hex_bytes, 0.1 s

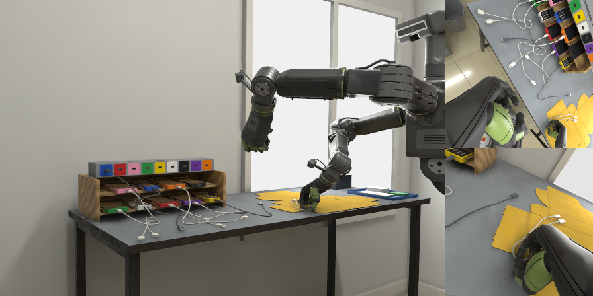R 307 302 1551, -22 97 -11, -42 0 91, 0, tips 18 38 106, 19 51 108, 7 45 65, -10 42 58, -22 41 53. L 118 39 1247, 43 42 80, 64 -77 6, 6, tips 17 -32 106, 18 -62 108, 6 -43 74, -10 -40 66, -21 -39 59. Base. Camera 303, 0 5 100, 100 -1 0

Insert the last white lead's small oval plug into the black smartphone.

800800800800800800FFF800800800800800800800800800800800800800800800800800800800800800EF9800800800800800800800800800800800800800800800800800800
